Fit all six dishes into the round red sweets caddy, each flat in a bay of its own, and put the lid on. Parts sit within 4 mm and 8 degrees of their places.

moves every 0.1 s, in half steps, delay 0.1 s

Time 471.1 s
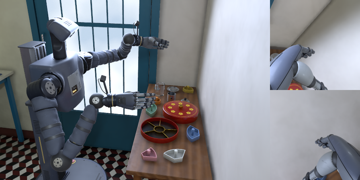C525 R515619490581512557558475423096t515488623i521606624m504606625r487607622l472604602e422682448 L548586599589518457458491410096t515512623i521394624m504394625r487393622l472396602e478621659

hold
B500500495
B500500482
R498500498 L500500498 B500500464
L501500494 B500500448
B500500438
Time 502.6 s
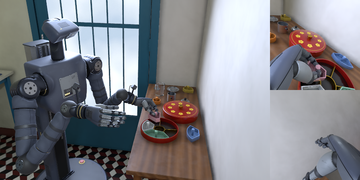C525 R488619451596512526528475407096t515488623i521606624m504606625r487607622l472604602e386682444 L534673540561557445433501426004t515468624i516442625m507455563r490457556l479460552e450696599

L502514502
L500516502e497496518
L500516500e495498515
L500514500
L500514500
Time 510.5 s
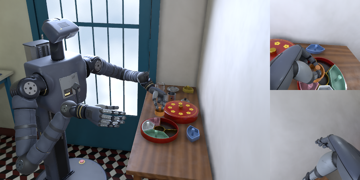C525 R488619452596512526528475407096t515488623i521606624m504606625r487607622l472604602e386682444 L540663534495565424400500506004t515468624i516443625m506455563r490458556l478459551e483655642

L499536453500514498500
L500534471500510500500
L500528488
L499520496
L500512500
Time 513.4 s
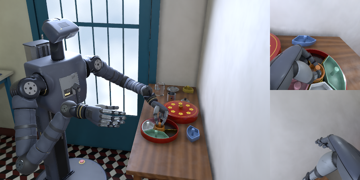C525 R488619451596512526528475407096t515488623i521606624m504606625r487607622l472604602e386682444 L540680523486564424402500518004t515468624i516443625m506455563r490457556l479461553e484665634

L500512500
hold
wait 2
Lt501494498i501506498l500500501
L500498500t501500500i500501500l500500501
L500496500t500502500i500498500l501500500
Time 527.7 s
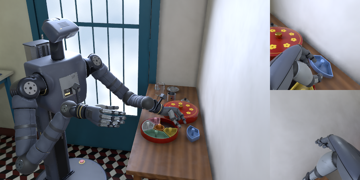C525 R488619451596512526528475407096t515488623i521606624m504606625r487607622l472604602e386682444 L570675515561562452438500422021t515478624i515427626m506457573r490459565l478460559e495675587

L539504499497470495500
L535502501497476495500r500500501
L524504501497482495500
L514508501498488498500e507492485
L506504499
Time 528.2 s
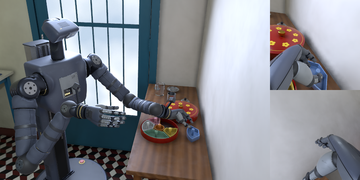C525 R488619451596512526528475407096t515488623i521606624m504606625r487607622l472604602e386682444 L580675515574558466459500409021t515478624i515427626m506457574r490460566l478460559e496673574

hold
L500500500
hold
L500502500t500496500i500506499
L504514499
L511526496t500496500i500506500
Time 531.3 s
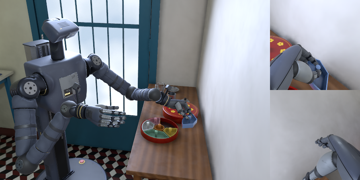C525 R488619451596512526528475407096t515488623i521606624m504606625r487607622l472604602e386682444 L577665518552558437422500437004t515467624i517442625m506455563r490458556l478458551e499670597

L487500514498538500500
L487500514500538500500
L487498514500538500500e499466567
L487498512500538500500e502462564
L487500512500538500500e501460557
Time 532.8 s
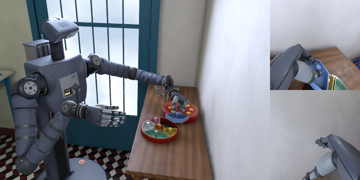C525 R488619452596512526528475407096t515488623i521606624m504606625r487607622l472604602e386682444 L564665527470558424407500537004t517467624i517442625m506455563r490457556l478458551e500647630

L484500507500538500500
L486498507498538500500
L486498507498538500500
L484502507500538500500
L486506507500538498500
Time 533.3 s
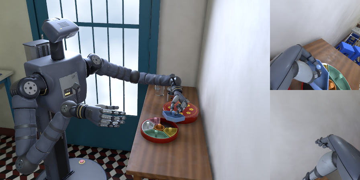C525 R488619452596512526528475407096t515488623i521606624m504606625r487607622l472604602e386682444 L559665530445557439426500567004t517467624i517442625m506455563r490457556l478458551e503651622

L487512506500538498500
L487518506502538500500
L487524506502534500500
L489526504500528500500t500489497
L491524502500520500500
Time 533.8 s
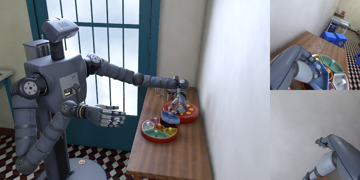C525 R488619451596512526528475407096t515488623i521606624m504606625r487607622l472604602e386682444 L555670532428558460452500588004t517467624i517442625m506455563r490457556l478458551e509650609

L493516503500514500500
L496508501
L500502500
hold
hold
Ll501501501
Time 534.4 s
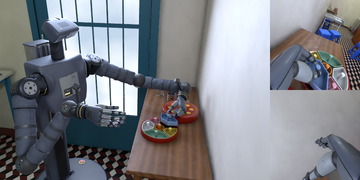C525 R488619452596512526528475407096t515488623i521606624m504606625r487607622l472604602e386682444 L554673533425557467459501591004t516467624i517442625m506455563r490457556l478458551e510650604

hold
hold
Ll501501501
hold
Ll501501501
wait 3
L500506502502500498500
L500512502
L500514500502498500500
L498514500
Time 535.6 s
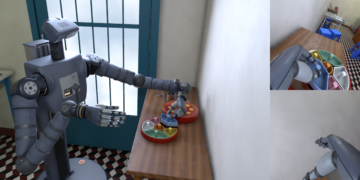C525 R488619451596512526528475407096t515488623i521606624m504606625r487607622l472604602e386682444 L554674533426558467459500591004t516467624i517442625m506455563r490456556l479460552e510650604

L498514500
L500514500
L500516500
L500516500
L502516502
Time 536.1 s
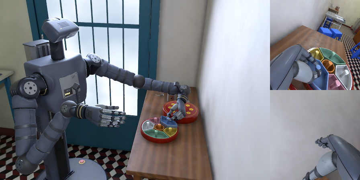C525 R488619451596512526528475407096t515488623i521606624m504606625r487607622l472604602e386682444 L554679533426558467459499591004t516467624i517442625m506455563r490456556l479460552e509652603

L502516502
L500514500
L500510500
L500506500
hold
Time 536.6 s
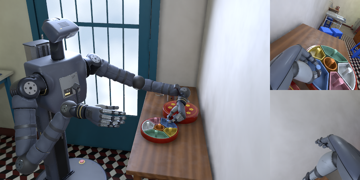C525 R488619451596512526528475407096t515488623i521606624m504606625r487607622l472604602e386682444 L554682533426558467459499591004t516467624i517442625m506455563r490456556l479460552e509653602

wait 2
L498500500t500494499i500505499l500500501
L498498500t499500500i499500500l500500501
L500496500t500502500i500499500l501500500
L502492500t500503500i500498500l501500500
L506480511500496498500t501504500i501496500
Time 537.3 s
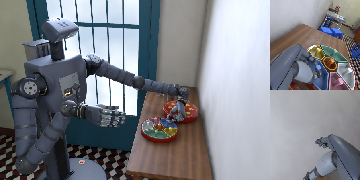C525 R488619452596512526528475407096t515488623i521606624m504606625r487607622l472604602e386682444 L554682533426558467459499591006t515469625i516440626m506455563r490456556l479460552e509653602

L513466525500490498500t501507500i500491500m500500502r500501502l500500502
L525454548500480498500t500515500i499483500m500501505r500502505l500501502
L536446564501474496500t499512500m500500506r500501504l500501505
L541454573503470496500m500500506r500503504e488472569
L541466573503470496500m500500506r500502504l500500503
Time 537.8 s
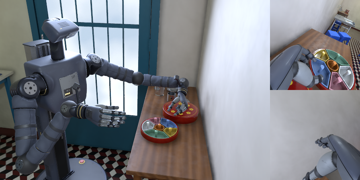C525 R488619452596512526528475407096t515488623i521606624m504606625r487607622l472604602e386682444 L561671544434561456445500583028t515483625i516423626m506456568r490458560l479461556e508650612

L541480573503470496500l500500502
L541490571502470498500r500500502
L541498571502470498500m500500501r500500502l501500502
L539504571503470496500r500500502
L536510564503472496500
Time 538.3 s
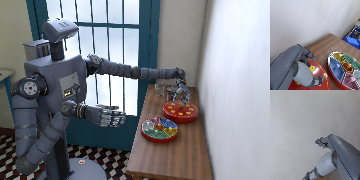C525 R488619451596512526528475407096t515488623i521606624m504606625r487607622l472604602e386682444 L573668563450563441423499564031t515485625i515422626m506456574r490460565l479461559e503645626

L530514555502476498500
L521516539502484498500
L514514523500490498500
L506508509
hold
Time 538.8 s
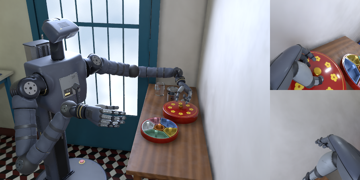C525 R488619452596512526528475407096t515488623i521606624m504606625r487607622l472604602e386682444 L579671574461565434414500551031t515485625i515422626m506456574r490460565l479461560e500644632

hold
hold
hold
L495514495t500495500i500504500
L494526491i500505500
L494532489t500495500i500505500
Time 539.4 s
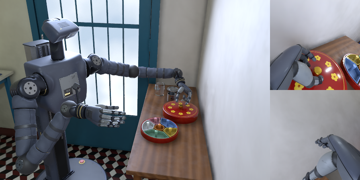C525 R488619452596512526528475407096t515488623i521606624m504606625r487607622l472604602e386682444 L579673573461565434414500551027t515483625i515424626m506456574r490460565l479461560e500644632

L496528491t500495500i500505500
L497520495t500496500i500505500
L498510500t500496500i500506500
L498504500t500495500i500506500
L500502500t500495500i500506500
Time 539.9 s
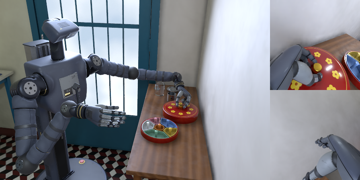C525 R488619452596512526528475407096t515488623i521606624m504606625r487607622l472604602e386682444 L578679572461565434414500551017t515476625i516432626m506456574r490460565l479461560e499647631

Lt500495500i500506500
L500500500502500500500t500499499i500502499
Lt500492498i501508498m500500499l500500499
Lt501486496i502514495m500500497r500500497l500500497
Lt501482495i502518494
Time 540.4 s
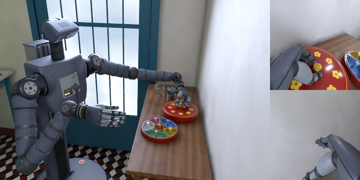C525 R488619451596512526528475407096t515488623i521606624m504606625r487607622l472604602e386682444 L578679572461565435414500551012t515473624i516435626m507456573r490460565l479461559e499647631

Lm500500497r500500497l501500497
L500498500t501482495m500500497r500500497l501499497
L500492500m500500497
L500482500m500500497r500500497l500500498
L500466500m500500497r500499497l500500498e502480511
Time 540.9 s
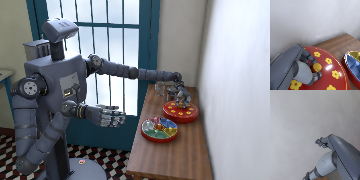C525 R488619452596512526528475407096t515488623i521606624m504606625r487607622l472604602e386682444 L578678572461565435414499551011t514472624i515436625m507456568r490460560l479460555e499647631

L498450498
L490434490t503482495m500500497r500499498l500499498
L480428478
L467434459
L454446442m500499498r499499499l500499499
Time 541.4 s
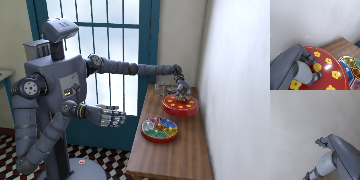C525 R488619452596512526528475407096t515488623i521606624m504606625r487607622l472604602e386682444 L575663569461566435414500551011t514472624i515436625m507456564r491459557l479459552e498641635

L446464434
L446478432
L448488433r500498499
L448496433
L448502435e497498504
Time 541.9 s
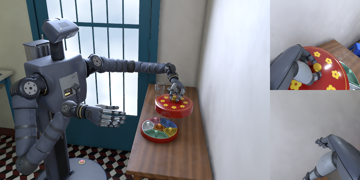C525 R488619452596512526528475407096t515488623i521606624m504606625r487607622l472604602e386682444 L561656550461566435414500551012t514472624i515436625m507455563r490458556l478458551e495638640

L450506435e500500500
L454512442e503502496
L459518449
L472518464
L482516478
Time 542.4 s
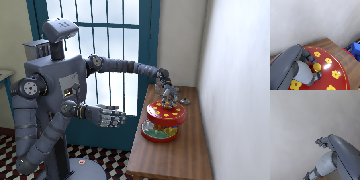C525 R488619451596512526528475407096t515488623i521606624m504606625r487607622l472604602e386682444 L549660535461565435414500551012t514472624i515436625m507455563r490457556l478458551e496638640

hold
hold
L500498500
hold
Lt503482495l501501501
hold
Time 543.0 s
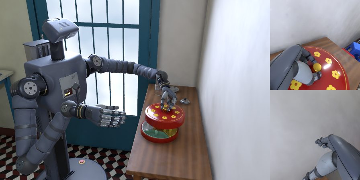C525 R488619452596512526528475407096t515488623i521606624m504606625r487607622l472604602e386682444 L548662533461565435414500551012t514472624i515436625m507455563r490457556l478458551e496640639

hold
Ll501501501
hold
Ll501501501
hold
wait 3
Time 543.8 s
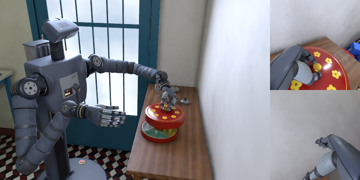C525 R488619451596512526528475407096t515488623i521606624m504606625r487607622l472604602e386682444 L548662533461565435414500551012t515472624i515436625m507455563r490457556l479460553e496640639

L479500473
L459502449500500502500
L461504450
L474508466
L487520485
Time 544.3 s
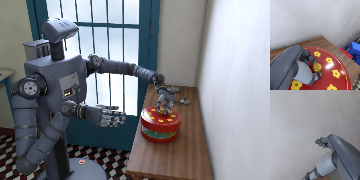C525 R488619451596512526528475407096t515488623i521606624m504606625r487607622l472604602e386682444 L541663524461565435414499551012t515472624i515436625m507455563r490457556l479460553e497642637

L495530495
L498532500
L500528500
L500520500
L500516502
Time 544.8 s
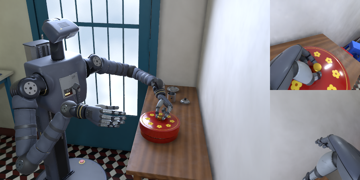C525 R488619451596512526528475407096t515488623i521606624m504606625r487607622l472604602e386682444 L540670523461565435414499551012t515472624i515436625m507455563r490457556l479460553e497645635

L500512502
L500510500
L500508500
L500506500
hold
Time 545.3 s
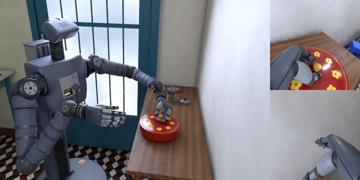C525 R488619451596512526528475407096t515488623i521606624m504606625r487607622l472604602e386682444 L540673523461565435414499551012t515472624i515436625m507455563r490457556l479460553e496646635

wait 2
Lt501491498i501509498l500501501
L498500500t499500500i500500501l500500501
L498498500t500501500i500498500l500499500
L500494500t500503500i500498500l500499500
L500482500t500504500i500497499
L498470500t500507500i500492500m500501503r500501502l500500501
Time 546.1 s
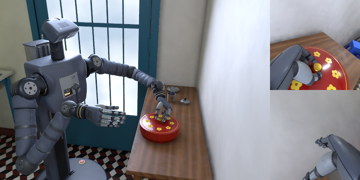C525 R488619451596512526528475407096t515488623i521606624m504606625r487607622l472604602e386682444 L540673523461565435414499551015t515474625i515434626m507455563r490457556l479460553e496646635

L489464506t500514500i500484500m500501506r500500504l501502503
L477464514t500521500i500478500r500501504
L458456526i500483500m499500506r500503504l501501503
L444446536m499500506r500503504
L442440537r500502504l500500502
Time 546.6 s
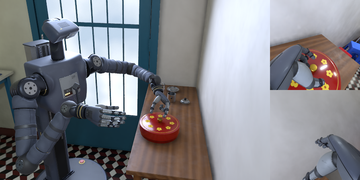C525 R488619451596512526528475407096t515488623i521606624m504606625r487607622l472604602e386682444 L535663526461565435414499551046t515495625i515411626m507456569r490458560l479462556e495639641

L449442533r500500502
L463452521r500500502l500500501
L477462512r500500502l500499501
L491478504
Lr500499501l500499501
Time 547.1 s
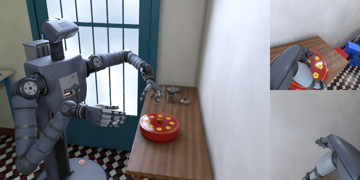C525 R488619451596512526528475407096t515488623i521606624m504606625r487607622l472604602e386682444 L523650533461565435414499551051t515499625i515409626m506456574r490460565l479462558e488621651

L500500500m500501501
hold
hold
hold
hold
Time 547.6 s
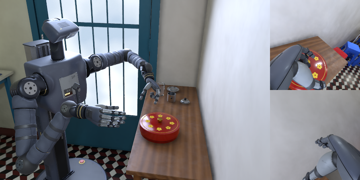C525 R488619452596512526528475407096t515488623i521606624m504606625r487607622l472604602e386682444 L523649533461565435414499551051t515499625i515409626m506457575r490460566l478461559e488620651

hold
hold
hold
hold
hold
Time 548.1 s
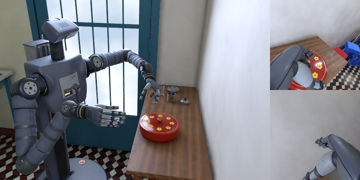C525 R488619452596512526528475407096t515488623i521606624m504606625r487607622l472604602e386682444 L523649533461565435414499551051t515499625i515409626m506457575r490460566l478461559e488620651

done
